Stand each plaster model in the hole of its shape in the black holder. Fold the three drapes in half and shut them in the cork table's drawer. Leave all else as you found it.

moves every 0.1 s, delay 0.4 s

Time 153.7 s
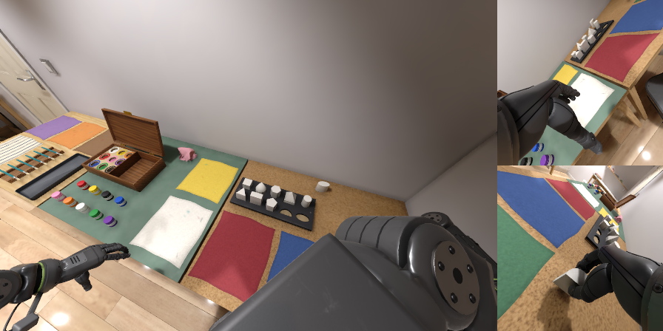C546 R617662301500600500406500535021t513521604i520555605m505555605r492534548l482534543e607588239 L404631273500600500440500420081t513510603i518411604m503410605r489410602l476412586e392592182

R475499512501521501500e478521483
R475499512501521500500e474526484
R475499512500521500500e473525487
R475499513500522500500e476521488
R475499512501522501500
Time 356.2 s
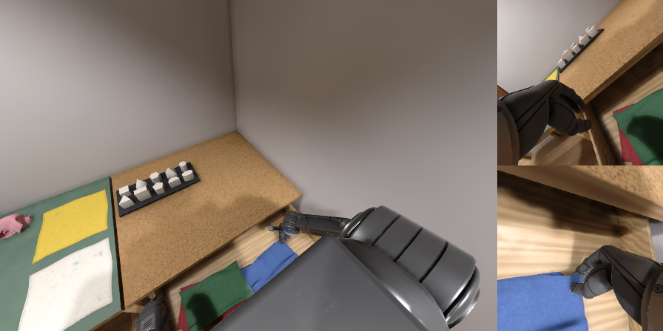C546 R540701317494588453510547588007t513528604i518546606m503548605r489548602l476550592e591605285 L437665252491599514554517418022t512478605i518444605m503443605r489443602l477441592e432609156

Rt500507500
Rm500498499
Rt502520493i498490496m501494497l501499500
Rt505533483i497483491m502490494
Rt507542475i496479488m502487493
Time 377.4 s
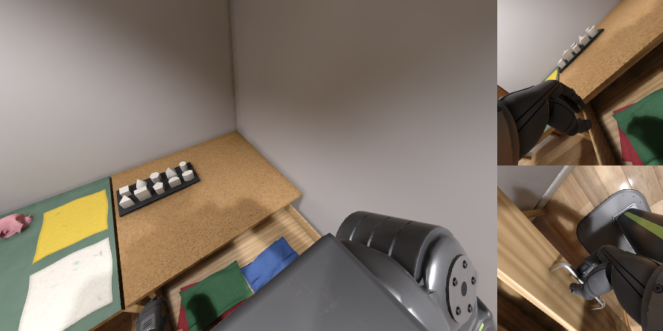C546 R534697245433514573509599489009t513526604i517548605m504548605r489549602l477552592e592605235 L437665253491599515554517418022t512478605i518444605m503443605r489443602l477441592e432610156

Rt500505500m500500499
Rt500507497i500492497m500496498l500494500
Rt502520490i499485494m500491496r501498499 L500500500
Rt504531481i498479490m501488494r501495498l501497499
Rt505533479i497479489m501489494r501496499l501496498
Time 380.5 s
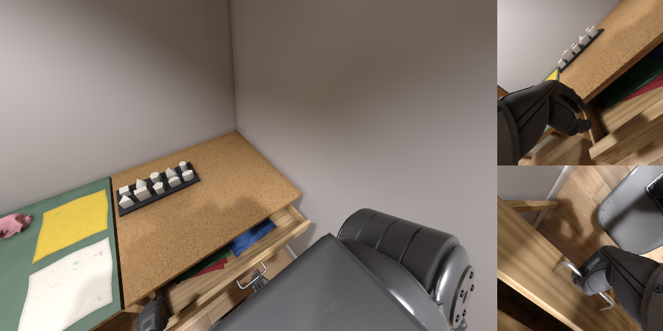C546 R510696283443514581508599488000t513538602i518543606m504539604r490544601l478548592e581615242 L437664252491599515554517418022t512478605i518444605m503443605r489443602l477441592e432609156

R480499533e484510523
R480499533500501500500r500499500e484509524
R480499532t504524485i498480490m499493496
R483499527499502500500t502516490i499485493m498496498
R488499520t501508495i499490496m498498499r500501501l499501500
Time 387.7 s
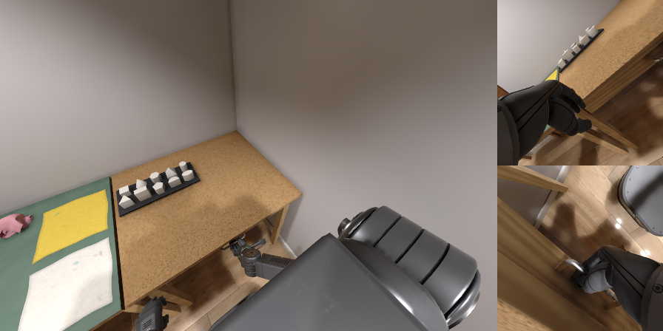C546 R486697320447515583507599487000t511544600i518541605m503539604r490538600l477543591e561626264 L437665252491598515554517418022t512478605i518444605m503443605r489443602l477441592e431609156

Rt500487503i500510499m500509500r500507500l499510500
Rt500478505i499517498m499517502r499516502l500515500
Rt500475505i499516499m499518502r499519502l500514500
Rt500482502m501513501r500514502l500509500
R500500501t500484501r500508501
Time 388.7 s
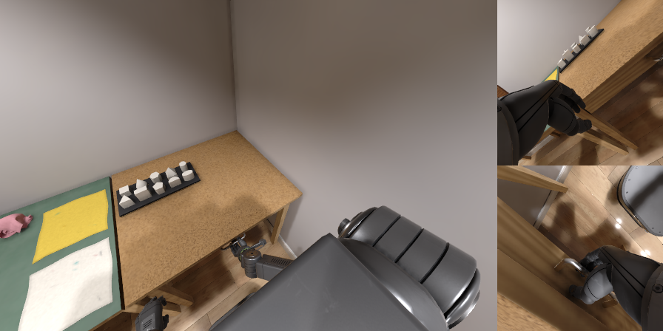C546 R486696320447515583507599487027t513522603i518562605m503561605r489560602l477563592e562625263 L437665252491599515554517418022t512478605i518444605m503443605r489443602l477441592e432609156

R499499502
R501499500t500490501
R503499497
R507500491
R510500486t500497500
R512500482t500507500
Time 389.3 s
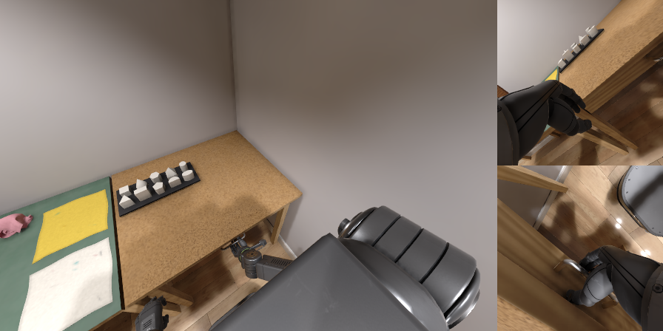C546 R486696319447514583507599487036t513514604i518563605m503562605r489563602l477564592e562625263 L437665252491599515554517418022t512478605i518444605m503443605r489443602l477441592e432609156

R513500482t500510500e513496490
R513500482t500509500
R513500482
R511500485t500503500
R508500488
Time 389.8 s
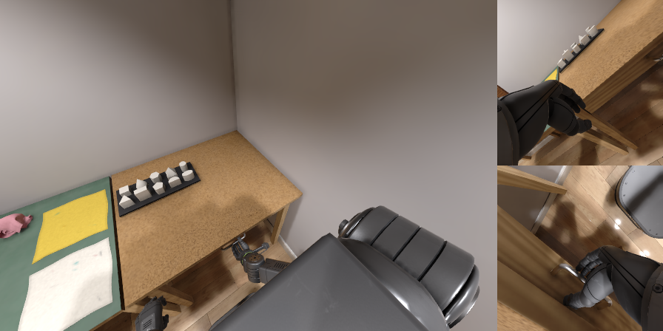C546 R489696315447515583507599487043t513507605i518563605m503562605r489563602l477564592e565625260 L438665252491599514554517418022t512478605i518444605m503443605r489443602l477441592e432609156

R505500493
hold
hold
hold
hold
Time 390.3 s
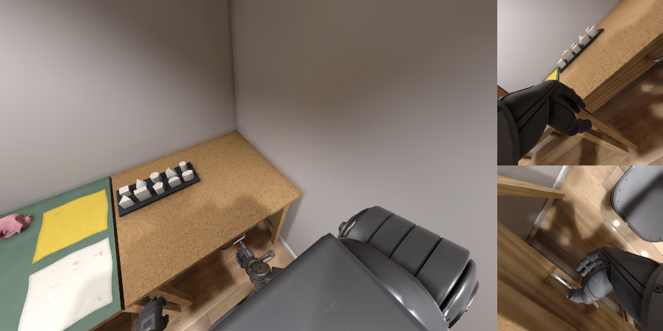C546 R494696308447515583507599487034t513516605i518563605m503562605r489563602l477564592e570623255 L437665252491599515554517418022t512478605i518444605m503443605r489443602l477441592e432609156

hold
hold
R501500499
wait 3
R503498498500499499500t500497500i500502500m500503500r500503500l500503500 L500499498t500503500i500497500m500497500r500497500l500497500
R507496494t500492500i500508500m500508500r500508500l500507500 L500497496t500509500i500491500m500492500r500491500l500492500
R513494490500498499500t500487500i500513500m500513500r500513500l500513499 L500496492t500514500i500486500m500487500r500486500l500487500
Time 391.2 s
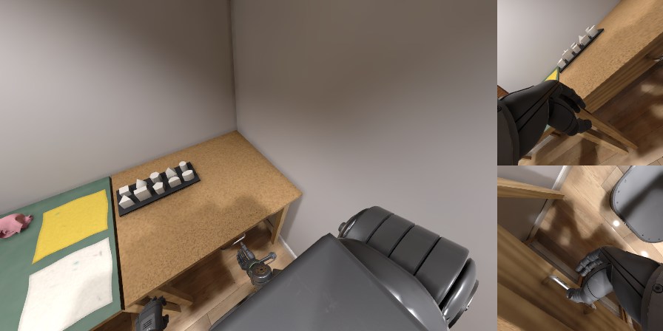C546 R495696307447515583507599487034t513516605i518563605m503562605r489563602l477564592e570623254 L437665252491599515554517418022t512478605i518444605m503443605r489443602l477441592e432609156

R517493486499497499500t500483500i500516500m500516500r500516500l500514497 L500495490t500517500i500484500m500484500r500485500l500484499
R519491485499497499500t500482499i500516500m500517500r500517500l500513495 L500494488t500518500i500483500m500483500r500484500l500485497
R520490485499497499500t500486498m500514500 L500494488t500518499i500484500m500482500r500484500l500487495
R521489487499497499500i500507499r501508499l500507496 L500494488500500501500t501514498m500486499r500485500l500491496
R521487488499498499500 L499495488i500494499l500494497
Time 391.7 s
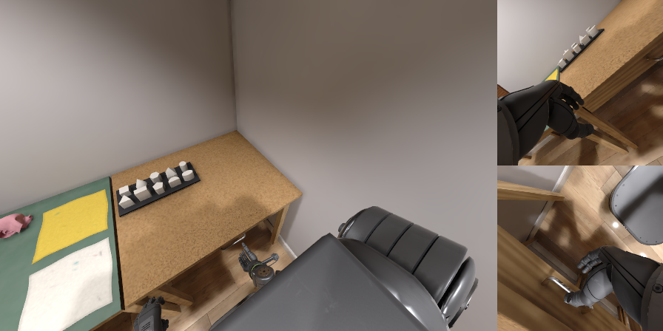C546 R497695305446515583508599487054t513507605i518573605m503573605r489573603l476576591e573622254 L437664251491599515554517418043t512488605i518432605m503433606r489432602l477430592e432608155

R521486490499498499500 L499495488t500503499i500497499
R520485491499498499500r500501500 L499495487
R520484493499498499500 L499495487
R520483493499499499500l499502499 L499495488
R520483494499499499500e522482506 L498495488
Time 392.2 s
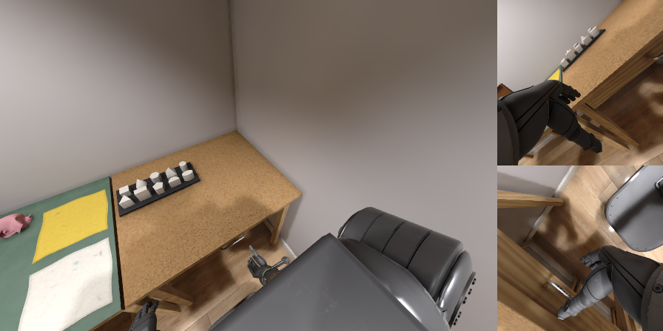C546 R506690299442518580511598485081t513490603i518588605m503589606r490589602l477586587e583616252 L437661246490598515554518418081t513510603i518413605m503411605r489410603l476413586e430604151

R520483494499499499500 L498496488
R520483494499499499500 L499495488
R519483494499499499500 L499495488
R520483493499499499500 L498495487
R519484494499498499500 L498496488
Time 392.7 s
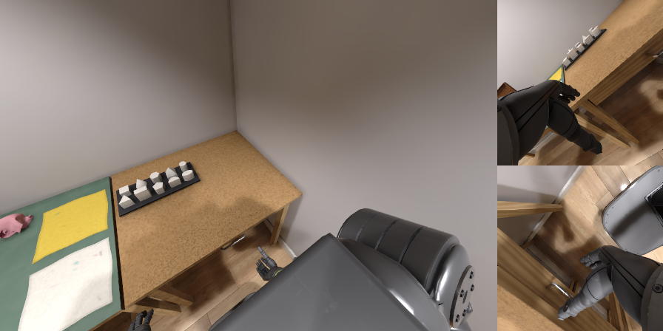C546 R515684296441521578513598484081t513490603i518588605m503589606r490590602l476588586e593609253 L436659240490598515554518418081t512510603i518411604m503411605r489409603l476412586e428599147

R516486495499499499500 L498496490
R512489497499499499500 L499497492
R507494498
R503497499
hold
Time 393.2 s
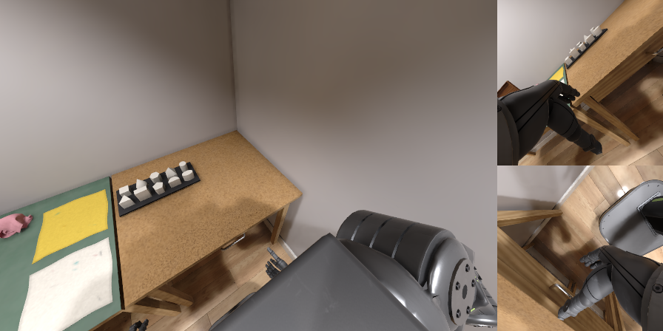C546 R523676293440523576515597482081t513490603i518588605m503589606r490590602l476588586e602600256 L436657235490598515554518418081t512511603i518411604m503411605r489409603l476412586e426593143

hold
hold
hold
hold
hold
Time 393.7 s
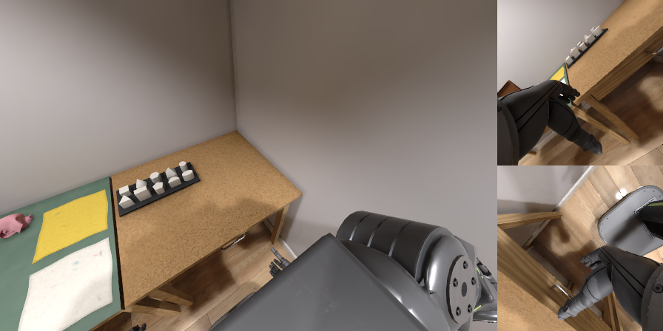C546 R525674292439524576516597481081t513490603i518588605m503589606r490590602l476588586e604596257 L436657233490598515554518418081t512511603i518411604m503411605r489409603l476412586e425591142

hold
hold
hold
hold
hold
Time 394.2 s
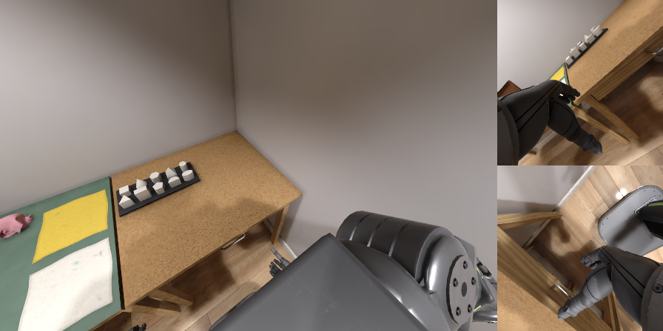C546 R525674292440524576516597481081t513490603i518588605m503589606r490590602l476588586e604597257 L436657233490598515554518418081t512511603i518411604m503411605r489409603l476412586e425591142

hold
hold
hold
hold
hold
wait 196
done
